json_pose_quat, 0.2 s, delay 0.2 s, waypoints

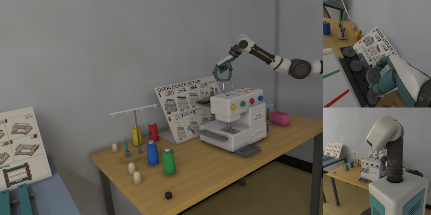R 707 -440 1065, 1 -1 -100, 87 -50 2, 46, tips 16 16 124, 24 78 126, 6 77 125, -10 43 56, -22 42 50. Base. Camera 1133 905 1277, -4 -97 -25, -99 7 -10
{"arm": {"position": [0.707, -0.440, 1.065], "rotation": [0.007, 0.866, 0.499, 0.002], "gripper": 0.046, "thumb": [0.016, 0.016, 0.124], "index": [0.024, 0.078, 0.126], "middle": [0.006, 0.077, 0.125], "ring": [-0.010, 0.043, 0.056], "little": [-0.022, 0.042, 0.050]}, "base": [0.000, 0.000, 0.000]}

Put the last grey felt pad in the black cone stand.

{"arm": {"position": [0.707, -0.440, 1.063], "rotation": [0.009, 0.866, 0.499, -0.011], "gripper": 0.032, "thumb": [0.017, 0.030, 0.122], "index": [0.023, 0.072, 0.124], "middle": [0.006, 0.069, 0.123], "ring": [-0.011, 0.043, 0.056], "little": [-0.021, 0.041, 0.051]}, "base": [0.001, 0.000, 0.000]}
